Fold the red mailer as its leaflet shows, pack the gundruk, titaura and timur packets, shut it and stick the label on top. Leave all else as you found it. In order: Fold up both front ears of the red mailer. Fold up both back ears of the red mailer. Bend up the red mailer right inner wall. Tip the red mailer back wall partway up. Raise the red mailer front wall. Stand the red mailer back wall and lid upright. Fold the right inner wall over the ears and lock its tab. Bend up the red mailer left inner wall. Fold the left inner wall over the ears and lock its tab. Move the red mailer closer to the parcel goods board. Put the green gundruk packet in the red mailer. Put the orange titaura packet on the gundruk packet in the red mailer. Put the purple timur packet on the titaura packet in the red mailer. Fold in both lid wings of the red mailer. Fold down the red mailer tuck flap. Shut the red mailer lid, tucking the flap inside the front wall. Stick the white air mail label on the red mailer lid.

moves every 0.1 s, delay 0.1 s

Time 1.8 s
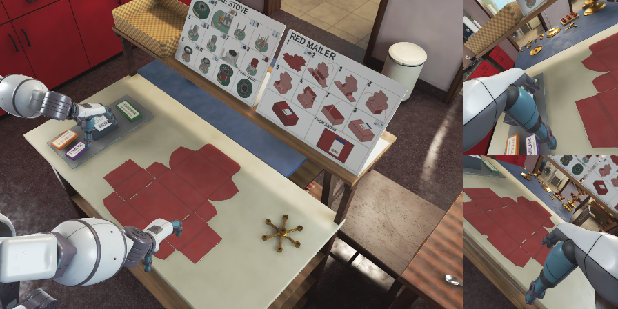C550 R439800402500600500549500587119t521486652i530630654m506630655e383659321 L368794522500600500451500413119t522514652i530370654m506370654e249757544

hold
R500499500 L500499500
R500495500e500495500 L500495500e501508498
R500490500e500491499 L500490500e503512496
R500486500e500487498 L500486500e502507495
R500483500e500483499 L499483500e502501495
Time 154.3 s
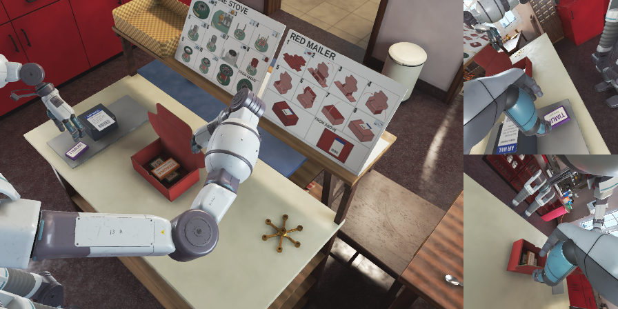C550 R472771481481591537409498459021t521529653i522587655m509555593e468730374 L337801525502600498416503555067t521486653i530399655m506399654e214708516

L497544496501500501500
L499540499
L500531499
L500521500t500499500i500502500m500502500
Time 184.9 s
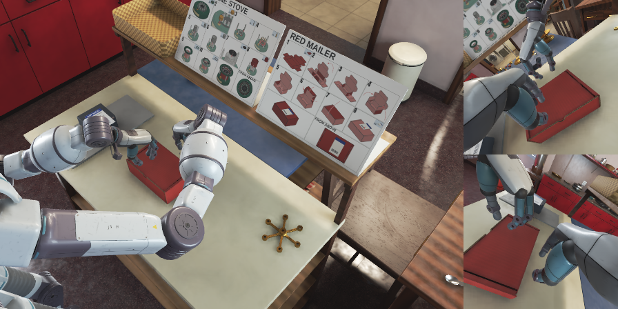C550 R451799504493599493433500574016t522532653i523583655m509555593e460742382 L414793495502600502423503436031t521468653i530416654m505416654e288788475

Rt500503500i501495500 L497489511498504502500
Ri500499500 L499499502
Rt500503499i500494499m500499499
Rt499500500i500499500m500499500
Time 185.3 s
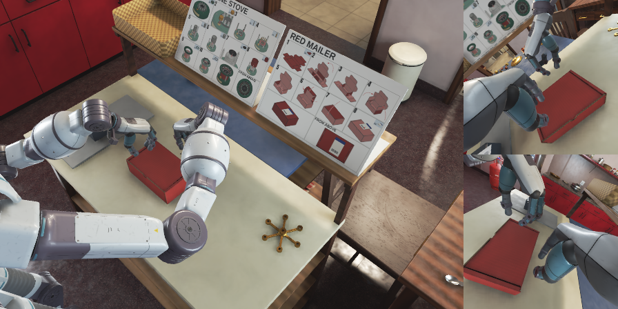C550 R452797503492599493433500574008t522537653i524577655m509554592e461742380 L413790498500600500421500439034t521469653i530415654m505415654e289787478

R499496496500501500500t500502500i500498500
R499485487500503500500t500508498i501493498m500500498 L500500501
R500478483500504500500t500501500i500501500m500500501 L500498501
R500485489
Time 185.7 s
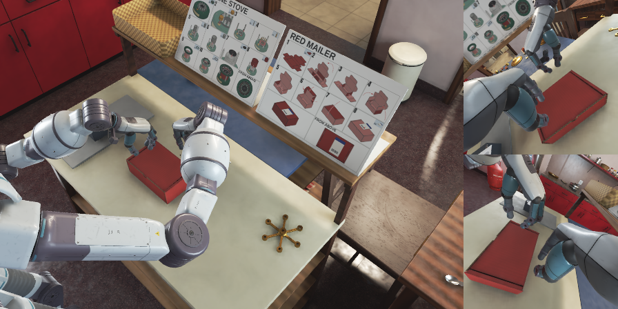C550 R451791499492599493436500577002t522542652i524573654m509554591e463740374 L413790498500600500421500439034t521469653i530415654m505415654e289787478

hold
hold
hold
hold
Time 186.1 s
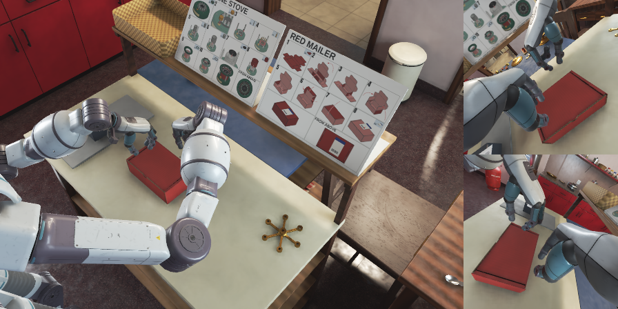C550 R451790498492599493436500577007t521538653i524578655m509554593e463740373 L413790498500600500421500439034t521469653i530415654m505415654e289787478

hold
L500499499
L500499499
hold
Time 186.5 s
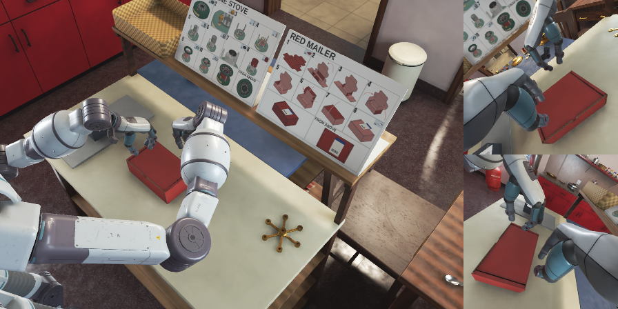C550 R451790498492599493436500577007t521538653i524578655m509554593e463740373 L413789498500600500421500439034t521469653i530415654m505415654e289787478

hold
hold
Lt500502501i499496501m500501499
Lt500513503i498484503m501514490
Lt500524502i495473502m502529467
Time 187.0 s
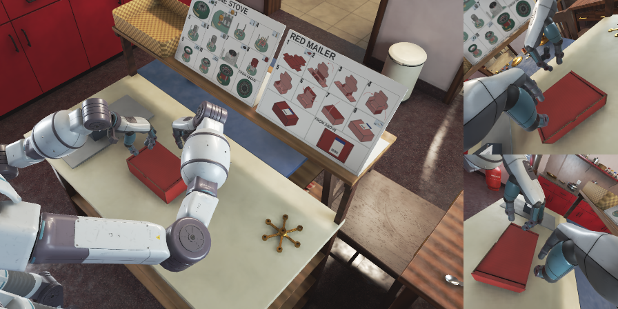C550 R451790498492599493436500577007t521538653i524578655m509554593e463740373 L413789498500600500421500439042t521477655i529405657m506424648e289787478

Lt500536499i493464498m502527452
Lt501529498m502515454
Lt501520497i497484496m501501473
Lt500510498i498493498m501500488
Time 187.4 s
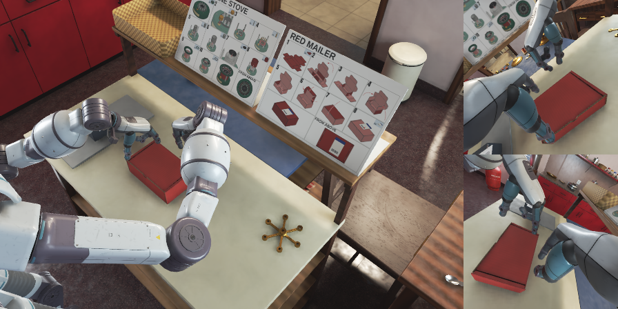C550 R451790498492599493436500577007t521538653i524578655m509554593e463740373 L413789498500600500421500439081t522510653i522373654m508445596e289787478

Li499496499m500500495
hold
L499500500500501500500t500496501i500501500m500500499
L494498504497508503500t500491501i500504501
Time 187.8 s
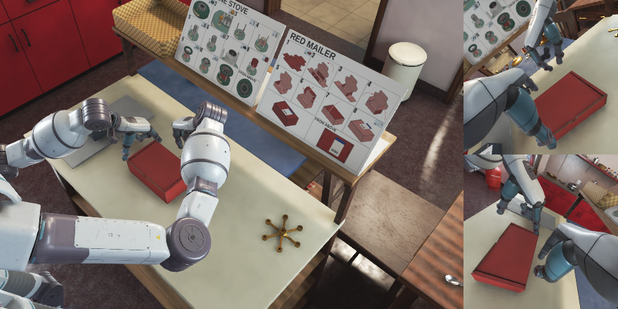C550 R451790498492599493436500577007t521538653i524578655m509554593e463740373 L413789498500600500420500439084t521513652i522372653m508446593e289786478

L487495509495517508500t500488501i500506501
L483493512494523511500t500488500i500506500
L482493512494525512500t500489500i500506499
L482493511495525512500t500489500i500507499
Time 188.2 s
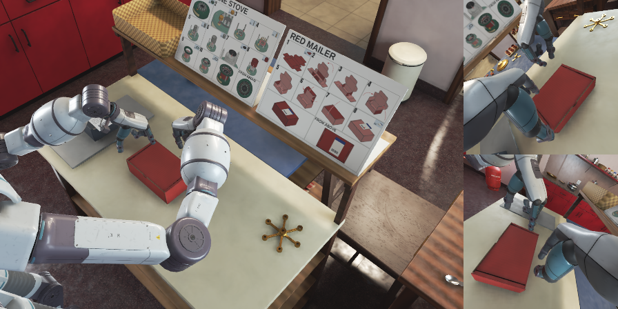C550 R451790498492599493436500577007t521538653i524578655m509554593e463740373 L406787502485599495407484467063t522498653i522383655m509446593e287779491

L482494510496525512500t500489500i500508499
L482495509497525512500t500489500i500509500
L482496509499525512500t500489500i500510500
L483497508500525513500t500489500i500511500e502471533
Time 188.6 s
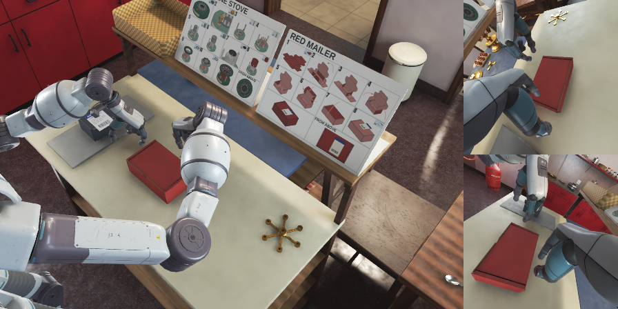C550 R451790498492599493436500577007t521538653i524578655m509554593e463740373 L397785506467594502406467503045t522485653i522394655m509446593e288770502

L482497508501525513500t500490500i500511500e498458543
L481498508502525512500t500491500i500511500e496456541
L480499508503525512500t500492500i501511500e497459534
L480500507504525512500t500492500i501511500e498459531
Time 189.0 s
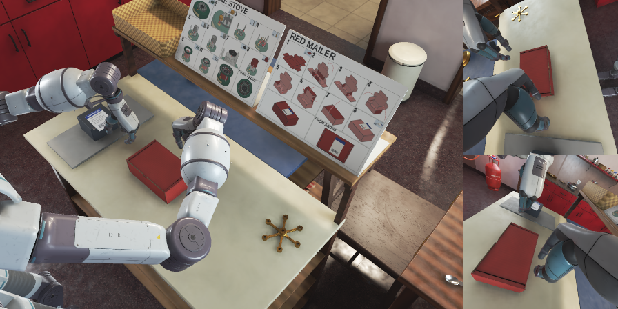C550 R451790498492599493436500577007t521538653i524578655m509554593e463740373 L387785510453585524424447538024t522472653i522409655m509446593e286753519

L480500507506525511500t500499500i500503500e498465525
L479501506507525510500t500503500e496467521
L478502506507525509500t500501500i500502500e495471518
L478501507508524508500t500501500i500502500e493479512
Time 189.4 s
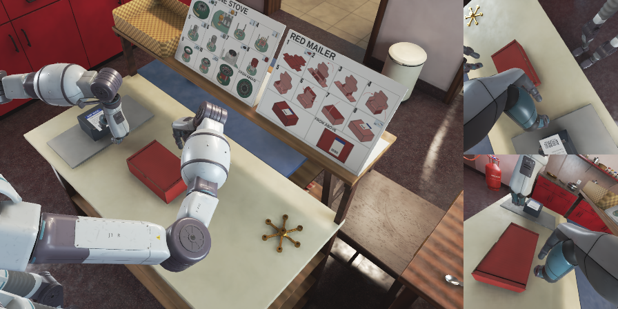C550 R451790498492599493436500577007t521538653i524578655m509554593e463740373 L377785515455573551451432555023t521472653i523413655m509445593e284738528

L476503506509524508500t501491499i501509499m500500498
L476502506510524507500t500499500i500501500m500501500
L476502507511524506500i500501500m500500501
L475503507511525505500t500493499i501507499m500500499
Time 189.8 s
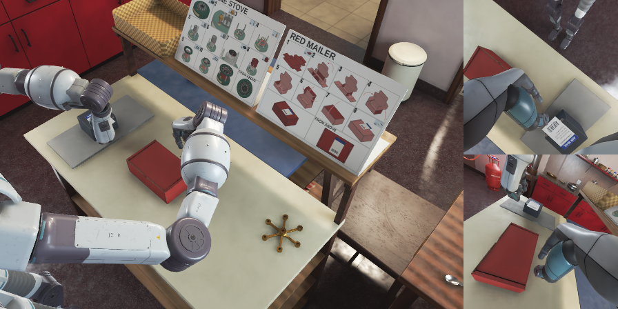C550 R451790498492599493436500577007t521538653i524578655m509554593e463740373 L369785518470561573476421556018t522469653i523416655m509446593e278733531

L475503507512525504500t500499500i499500500m500499500
L475504508512524502500t500496499i500504499
L475506509512524501500t499503501i499496501m500500501
L475509509512524500500
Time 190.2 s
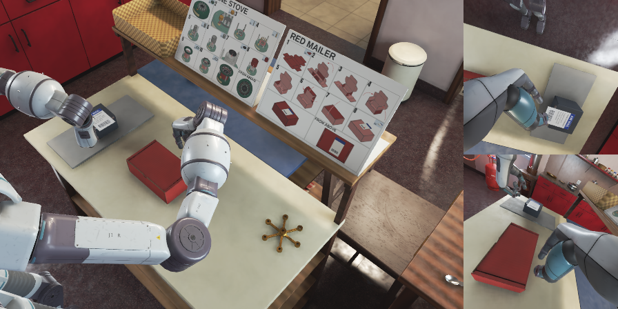C550 R451790498492599493436500577007t521538653i524578655m509554593e463740373 L359787522498546589499411546014t522466652i523419654m509445593e264727532

L476512509512525499500
L478515509512525498500
L481519509512525496500
L487523507511525495500
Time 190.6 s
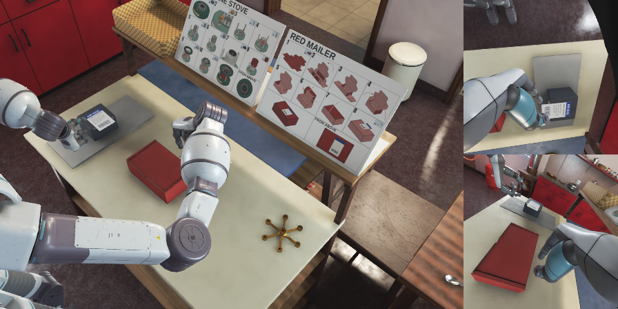C550 R451790498492599493436500577007t521538653i524578655m509554593e463740373 L351792526533528590510404526017t521468653i523417655m509446593e244721528

L493526505511525494500
L496527505510525493500
L496526505509525493500
L497519504506518495500
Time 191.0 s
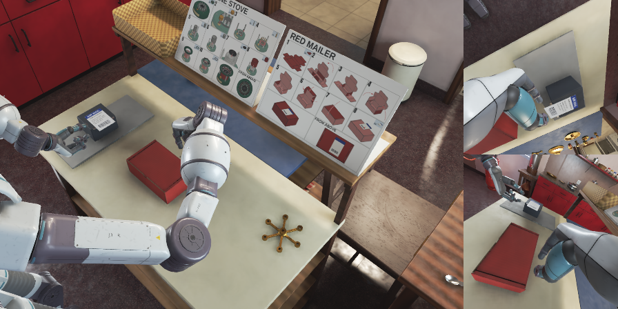C550 R451790498492599493436500577007t521538653i524578655m509554593e463741373 L350804528568509573506400506017t521468653i523416655m509446593e229717523

L498509501502508498500
hold
hold
L500501501500500500500
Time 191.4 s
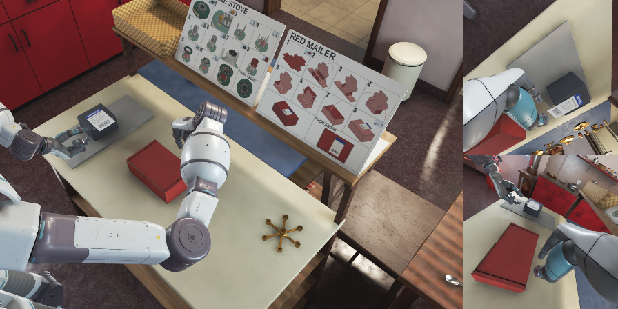C550 R451790498492599493436500577007t521538653i524578655m509554593e463740373 L350805527571507570505400505017t521468653i523416655m509446593e227716522

hold
L502501502t500496500i500503500
L508503508t500498500i500502500
L514505514t501494499i501505499m500500499
